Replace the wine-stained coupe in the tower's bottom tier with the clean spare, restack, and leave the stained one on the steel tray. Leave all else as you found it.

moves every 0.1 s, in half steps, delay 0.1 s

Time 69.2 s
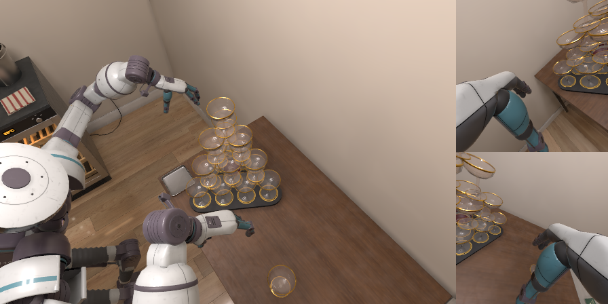C554 R472713328499600500595500530119t521486652i530630654m506630655e439701212 L421729482500600500405500470119t521513652i530370654m506370654e302733504

hold
R500496500 L500496500
R500488500e503502506 L500488500e494482501
R498476500e505498509 L500476500e492466501
R498464500e503486510 L498464500e490454501
R498456498e503478510 L498456498e496454501
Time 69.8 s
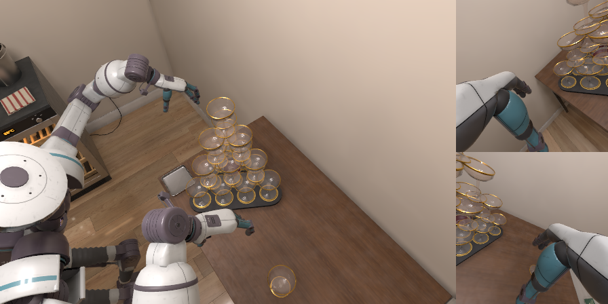C554 R472711328499600500595500530119t521486652i530630654m506630655e439701213 L421728482500600500405500470119t521513652i530370654m506370654e301730504

R500446500500500498500e503470510 L500444500e500450500
R500442500e501464510 L500442500500500498500e502450500
R500452500e501464508 L500450500e500456500
R500464500e499472504 L500464500e500466498
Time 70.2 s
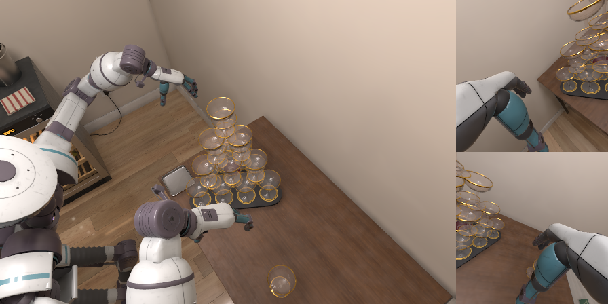C554 R471700328500600500595500530119t521486652i530630654m506630655e440695215 L421716482501600500405501470119t521513652i530370654m506370654e301720504

R500460500e499468504 L500462500e502464498
R500458500e499464504 L500458500e500460498
R500458500e498462502 L500458500e502458498
R500458500e496462503 L500458500e502460498
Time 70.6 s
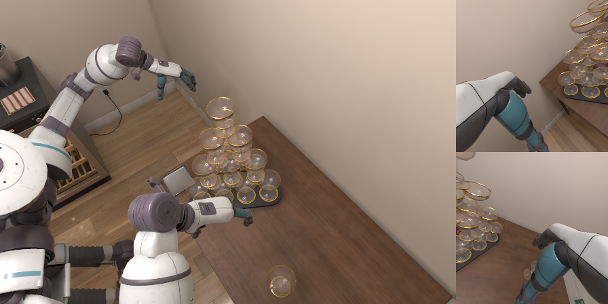C554 R471691328500600500596500530119t521486652i530630654m506630655e439688216 L421708482501600500405501470119t521513652i530370654m506370654e302712504

R500448500e497458504 L500450502e504456499
R500454500e496462503 L500454500e502458500
R500460500e496464503 L500458500e502462498
R500456500e496460503 L500454498e502460498
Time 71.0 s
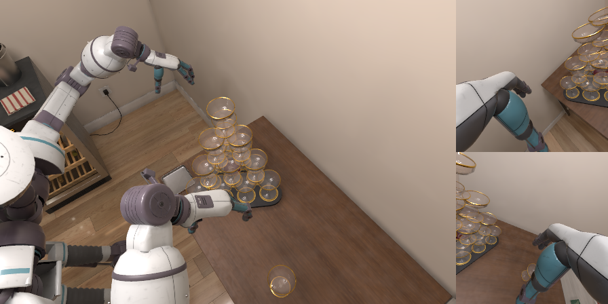C554 R471683328500600500595500530119t521486652i530630654m506630655e439680216 L421700482501600500405501470119t521513652i530370654m506370654e302704504

R500452500e494456501 L500454500e500456498
R500456500e494458499 L500456500e500458498
R500458500e492460499 L500458500e499460496
R500454500e492456501 L500454500e499456496
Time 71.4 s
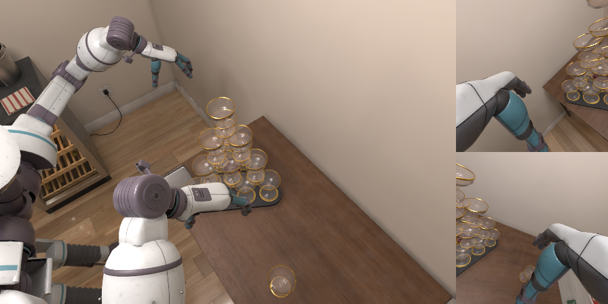C554 R471673328500600500595500530119t521486652i530630654m506630655e438671217 L421690482501600500405501470119t521513652i530370654m506370654e302696503

R500450500e490452499 L500450500e499452496
R500452500e490450499 L500452500e497450496
R500458500e488456500 L500458500e497456496
R500470500e488462498 L500470500e493460495
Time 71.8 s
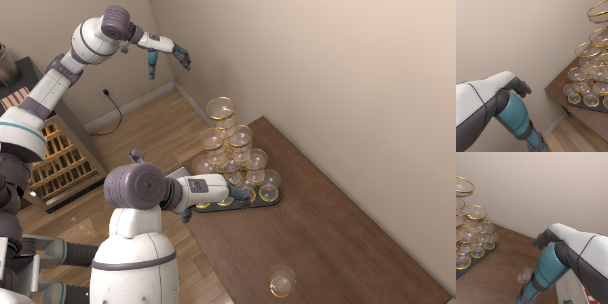C554 R471663328500600500595500530119t521486652i530630654m506630655e436662217 L421680482501600500405501470119t521513652i530370654m506370654e302686502

R502480502e485468496 L502480500e491466493
R502496502500500502500e492486497 L502494500500500502500e495480495
R502502500e496500499 L502502500
R502506500
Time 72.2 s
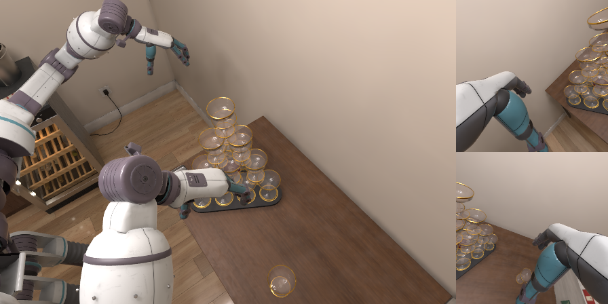C554 R471659328500600500595500530119t521486652i530630654m506630655e434655217 L421675482501600500405501470119t521513652i530370654m506370654e301679501

hold
hold
hold
R498496514500498500500t500501501i500499501m500498500
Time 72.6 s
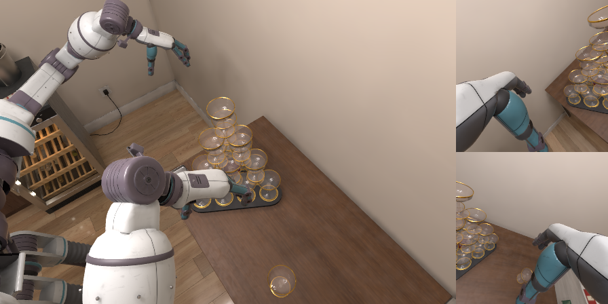C554 R472660328499600500595501530119t521486652i530630654m506630655e434656217 L421676482500600500405500470119t521513652i530370654m506370654e301680501

R500494532500496500500t500505501i500495501m500495500
R502492564500490500500i500495501m500495500
R504490590500484498500t500504501m500499500
R503488611500478498500t500508502i500501500m500499500
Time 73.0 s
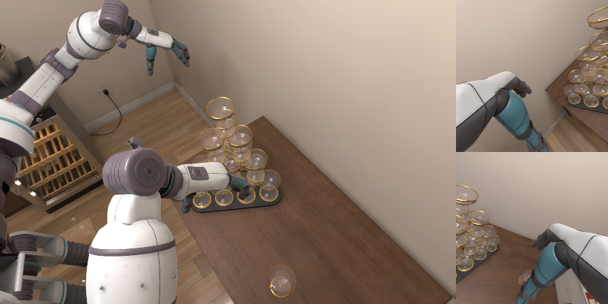C554 R472659332499600500595501531116t521489652i530624655m506627654e437656222 L421676481500600500405500470119t521513652i530370654m506370654e301680501

R501486617500476498500t500500501i500507498m500498500
R499484617500474500500t500500499i500504498
R501486617500472500500t500505501i500501500m500497500
R501486617502470498500t500517503i500492502m500494501
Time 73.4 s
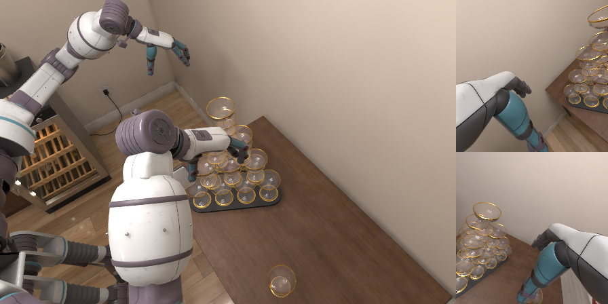C554 R472657354500600500589501546109t521494654i530622656m506625654e446654241 L421676482500600500405500470119t521513652i530370654m506370654e302680501

R501486617502470498500t500498499i500504498m500499500
R501486617502472498500t500496499i500506498
R503488617502472500500t500501500i500502500m500499500
R503488617502474500500t500495499i500506498m500502500
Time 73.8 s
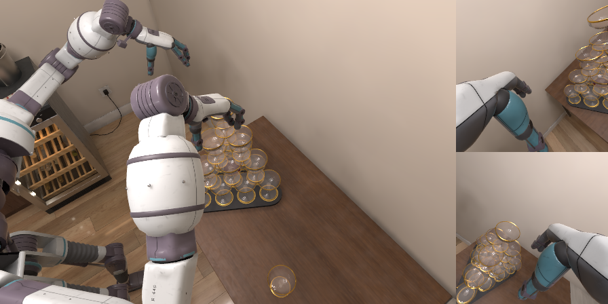C554 R472654381500600499576501565102t521498654i529619657m506622655e452652261 L421676482500600500405500470119t521513652i530370654m506370654e302680501

R503488615502474498500i500503498
R503492611502478498500m500502500
R501504599502482498500
R501518564502488500500
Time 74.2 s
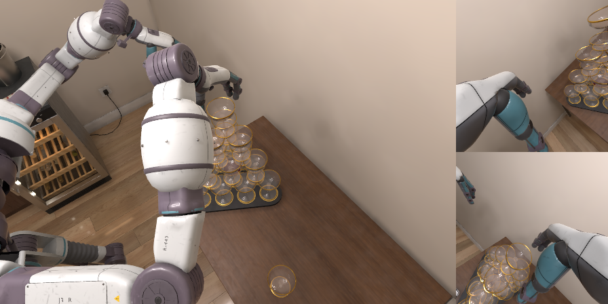C554 R473652404500600499564501577109t521494654i530623655m506623655e454649281 L421676482500600500405500470119t521513652i530370654m506370654e302680501

R502526530 L500500500
R503520504
hold
R499500496502500498500
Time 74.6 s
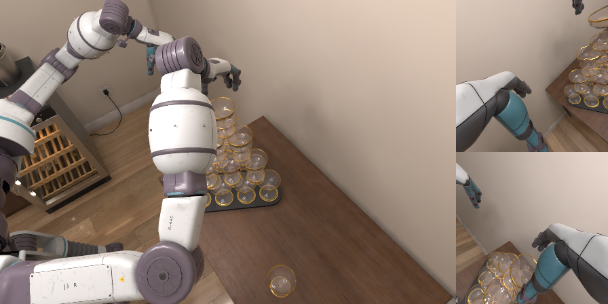C554 R473656413500600499559501580110t521493653i530623654m506623655e454650288 L421676482500600500405500470119t521513652i530370654m506370654e301680501

hold
R500500502
R502504502
R502512500
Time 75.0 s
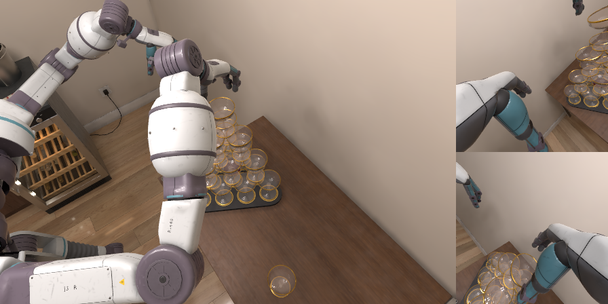C554 R473656413501600500559500581110t521493653i530623654m506623655e454650287 L421676482500600500405500470119t521513652i530370654m506370654e301680501

R502528498e501524496
R502544498
R502550498
R500538500
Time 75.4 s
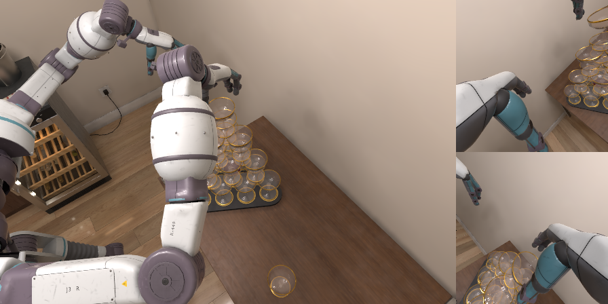C554 R473661413501600500559500580110t521493653i530623654m506623655e454654287 L421676482500600500405500470119t521513652i530370654m506370654e301680501

R500522500
hold
hold
hold
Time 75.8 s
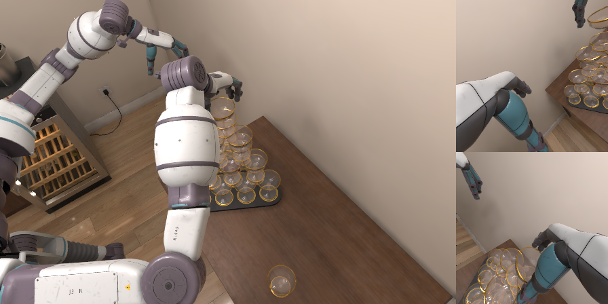C554 R473666413501600500559500580110t521493653i530623654m506623655e454657285 L421676482500600500405500470119t521513652i530370654m506370654e301680501

Rt500503500i500496500m500497500
Rt500507500i500492500m500494500
Rt500509500i500490500m500491500
Rt500510500i500490500m500490500
Rt500510500i500490500m500489500
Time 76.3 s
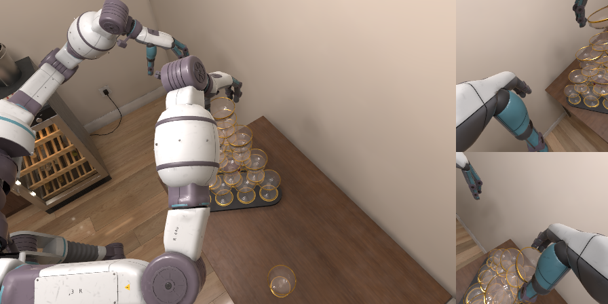C554 R473666413501600500559500580096t521500654i529615654m506617655e454657285 L421676482500600500405500470119t521513652i530370654m506370654e301680501

Rt500511500i500490500m500489500
Rt500501500i500499500m500489500
Rt500502500i500497500m500502499
Rt500507500i500495500m500502499
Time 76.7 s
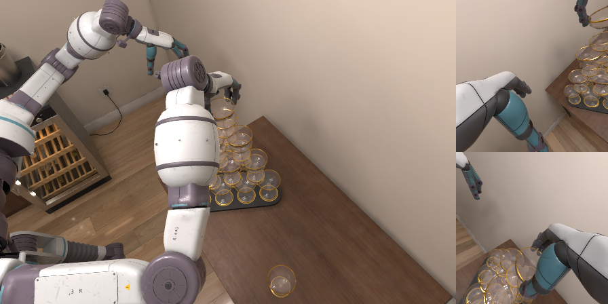C554 R473666413501600500559500580080t521506653i530608654m506606655e454657285 L421676482500600500405500470119t521513652i530370654m506370654e301680501

Rt500513500i500492500m500501499
Rt501511500m500498500
Rt501512500i500490500m500495500
Rt501512500
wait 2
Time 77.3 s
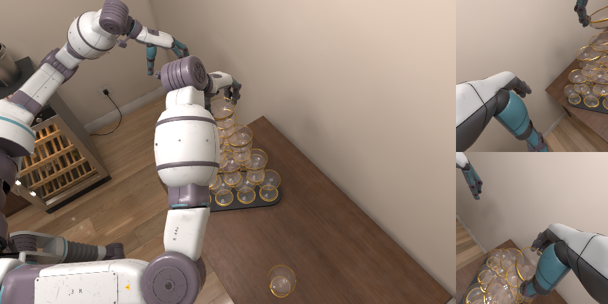C554 R473666413501600500559500580078t521508653i530607654m506606654e454657285 L421676482500600500405500470119t521513652i530370654m506370654e301680501

R500486498
R501470494
R511450474500502500500
R521446449500506500500
R534466419500510500500
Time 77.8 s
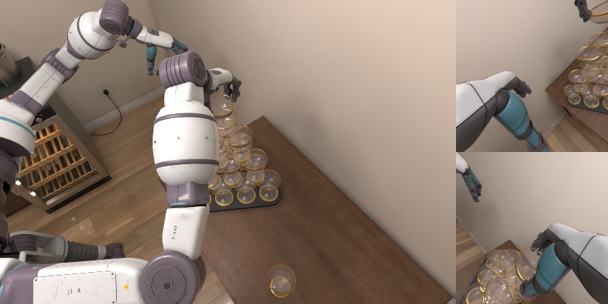C554 R474662411501600500560500580078t521508653i530607654m506606654e454654285 L421676482500600500405500470119t521513652i530370654m506370654e301680501

R541496402500512500500
R546520393500514500500
R547528395500514500500e490530413
R544540403498514500500
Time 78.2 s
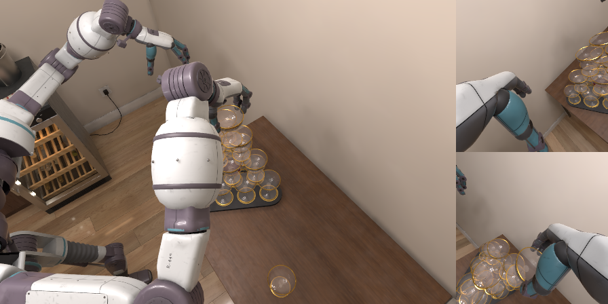C554 R482659393501600500566499575078t521508653i530607654m506606654e453654270 L421676482500600500405500470119t521513652i530370654m506370654e301680501

R539554412498514500500
R534568423498514500500
R529584432500516500500
R523598446500514500500
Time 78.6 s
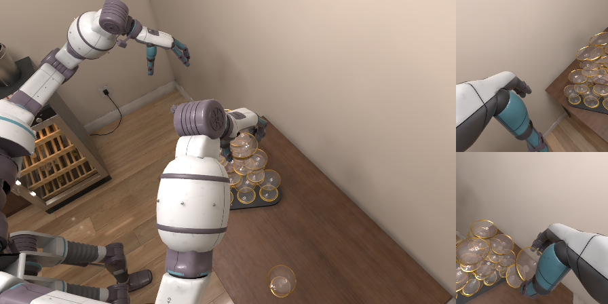C554 R489667376501600500572499569078t521508653i530607654m506606654e450662253 L421676482500600500405500470119t521513652i530370654m506370654e301680501

R519606459498512500500
R514610472498512500500
R510612481500510500500
R505614489500506500500
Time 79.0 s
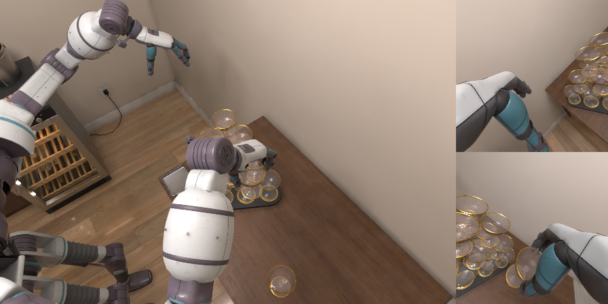C554 R494687366501600499578500562078t521508653i530607654m506606654e446672243 L421676482500600500405500470119t521513652i530370654m506370654e301680501

R505614491
R503614496
R502616498t502512500i499490500
R500614500
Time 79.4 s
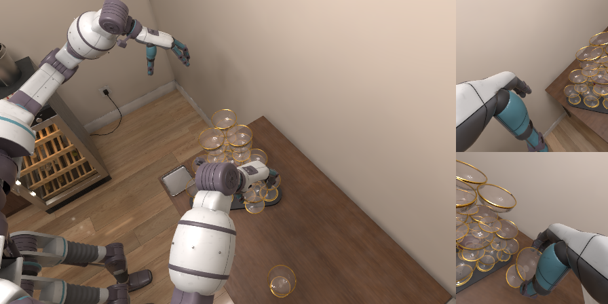C554 R495710363501600499581500559078t521508653i530607654m506606654e442682239 L421676482500600500405500470119t521513652i530370654m506370654e301680501

R500614500
R500610498
R500602498
R500576498
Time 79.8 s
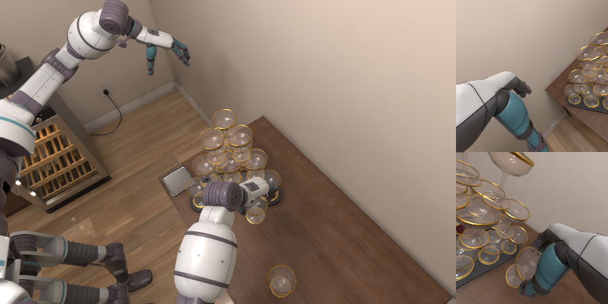C554 R495737363501600499581500559078t522508653i529607654m506606654e439692238 L421676482500600500405500470119t521513652i530370654m506370654e301680501

R500548500
R500520500
hold
R500500500
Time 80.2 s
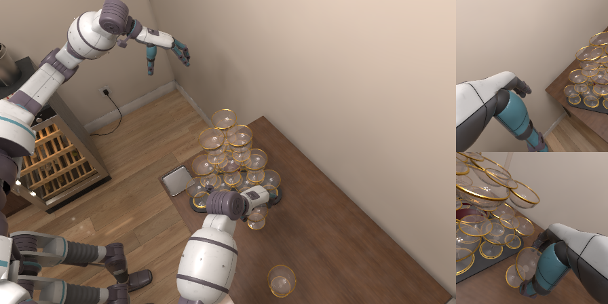C554 R495748363501600499581500559078t522508653i529607654m506606654e437697238 L421676482500600500405500470119t521513652i530370654m506370654e301680501

hold
hold
R500504502t500513500i500490500
R500510502
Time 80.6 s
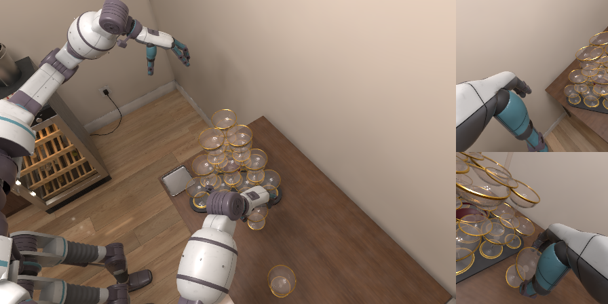C554 R495748363501600499581500559078t522508653i529607654m506606654e437697238 L421676482500600500405500470119t521513652i530370654m506370654e301680501

R502520502500500498500
R502526500
R500524500
R500516500
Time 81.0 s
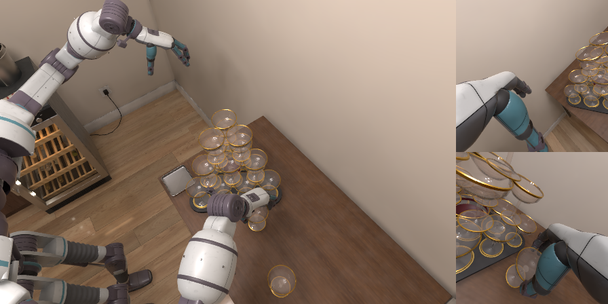C554 R496753363502600499581499559078t522508653i530607655m506606654e436699238 L421676482500600500405500470119t521513652i530370654m506370654e301680501

hold
R500502500
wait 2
R500502500498498500500t500506500i500495500m500498500
Rt501500500i500499500m500499500
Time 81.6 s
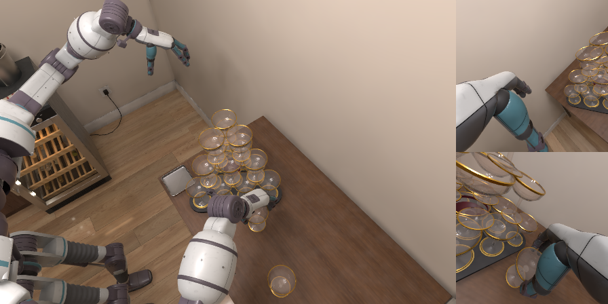C554 R496754363502600499581499559078t522508653i530607655m506606654e436700238 L421676482500600500405500470119t521513652i530370654m506370654e301680501

R500502500500498500500t500499500i500501500m500501500
hold
Rt500499500i500501500m500502500
R500496500i500501500
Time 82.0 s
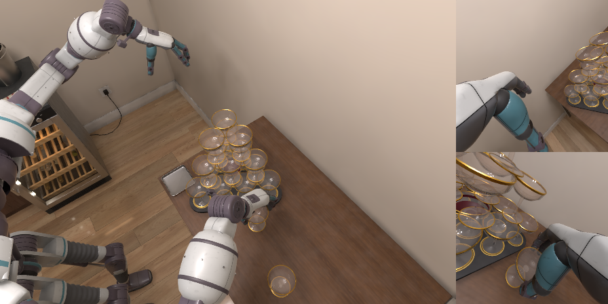C554 R496754363502600499580499560082t522506653i530608654m506607654e436700238 L421676482500600500405500470119t521513652i530370654m506370654e301680501

R500484500t500495500i500505500m500505500
R500468500t500493500i500508500m500509500
R500440500t500490500i500510500m500511500
R500414500t500491500i500510500m500511500
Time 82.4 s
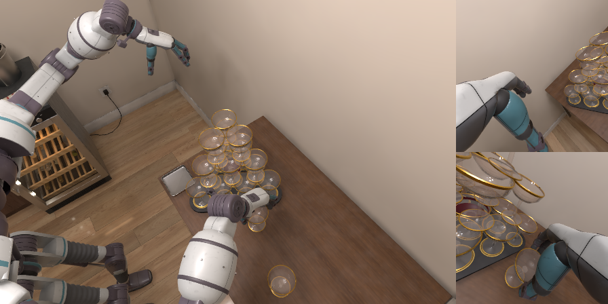C554 R496751363502600499580499560091t522501653i530614655m506613654e436698238 L421676482500600500405500470119t521513652i530370654m506370654e301680501

R498394500i500506500
R498390500
R498388502e517458508
R500386502
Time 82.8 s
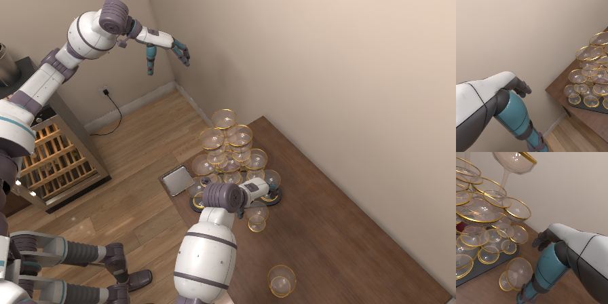C554 R495732363502600499580499560110t522492653i530623655m506623655e439690237 L421676482500600500405500470119t521513652i530370654m506370654e301680501

R499388506498498502500
R497386510500494500500
R495388521500486500500
R492390529500480502500
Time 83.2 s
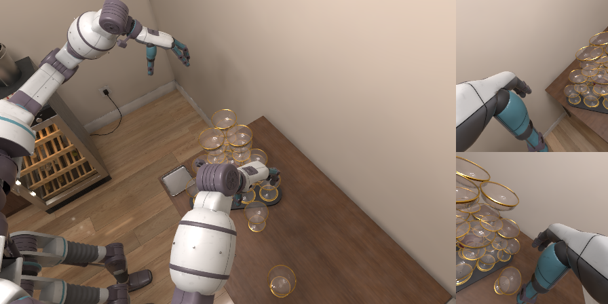C554 R495709364502600499579499561111t522492653i530623655m506623654e443681240 L421676482500600500405500470119t521513652i530370654m506370654e301680501

R490400546498476502500
R486412560500474502500
R481432581500472502500
R478452596500472502500
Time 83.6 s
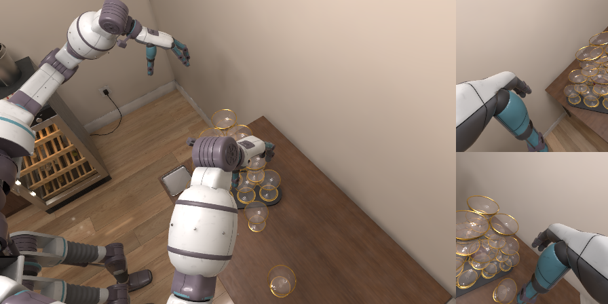C554 R493689373501600499568500573111t522492653i530623655m506623654e448671248 L421676482500600500405500470119t521513652i530370654m506370654e302680501

R476474606500472500500
R474490608502474500500
R476502604502478500500
R480512589502482500500
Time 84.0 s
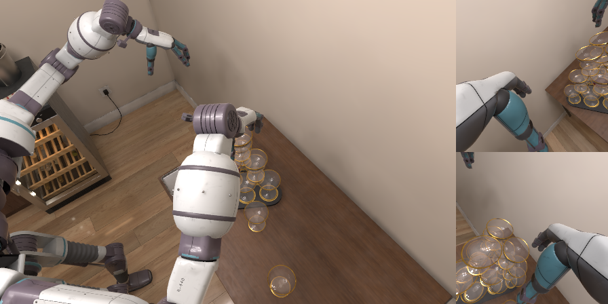C554 R489682391501600499554500584111t522492653i530623655m506623654e452667266 L421676482500600500405500470119t521513652i530370654m506370654e302680501

R488522558500488500500
R494528527
R499520504502498500500
hold
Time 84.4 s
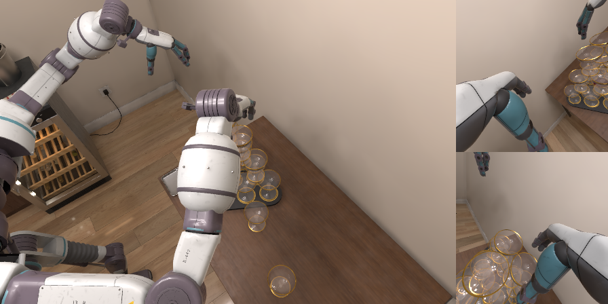C554 R485685407500600499545501589111t522492653i530623655m506623654e453668277 L421676482500600500405500470119t521513652i530370654m506370654e302680501

hold
hold
hold
hold
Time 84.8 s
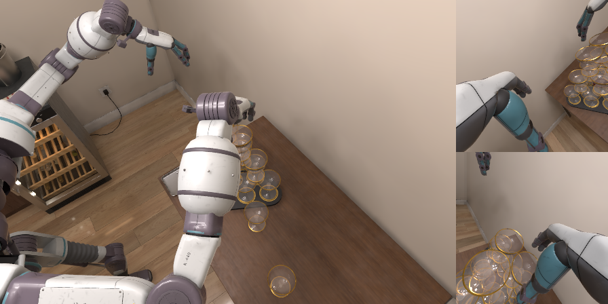C554 R485686406501600500544500590111t522492653i530623655m506623654e453669276 L421676482500600500405500470119t521513652i530370654m506370654e301680501

R500506500
R500516500
R500530500
R500536500
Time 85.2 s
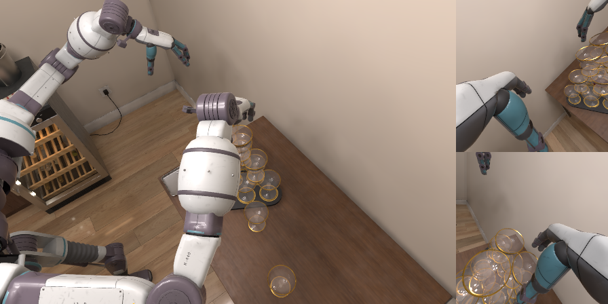C554 R485687407501600500544500590111t522492653i530623655m506623654e453670276 L421676482500600500405500470119t521513652i530370654m506370654e301680501

R500534500
R500522500
R500510500
hold
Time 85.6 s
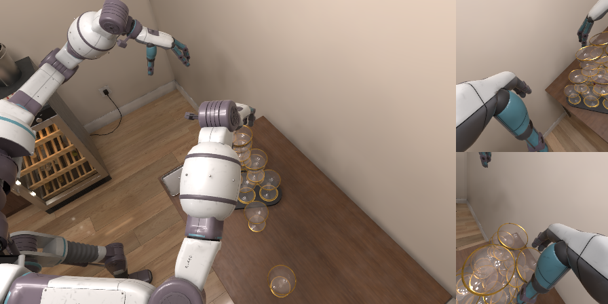C554 R485694407501600500544500590111t522492653i530623655m506623654e452673275 L421676482500600500405500470119t521513652i530370654m506370654e301680501

hold
hold
Rt500504500i500496500m500497500
Rt500507500i500493500m500493500
Rt500510500i500491500m500490500
